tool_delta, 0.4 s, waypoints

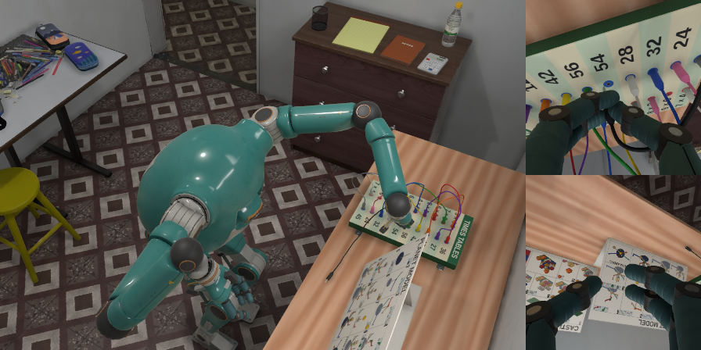R -40 1113 637, 50 86 -4, -1 4 100, 22, tips 0 -20 145, 12 19 146, -12 19 146. L 454 1340 1098, 25 84 49, -70 -20 69, 0, tips 0 4 143, 12 -2 145, -12 -14 147. Base. Camera 2193, 0 72 69, 100 0 0

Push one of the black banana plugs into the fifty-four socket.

R500499500500500500501t500500500i500500500m500499499 L489505516500500500500t500492497i500505498m500511496 B500500500
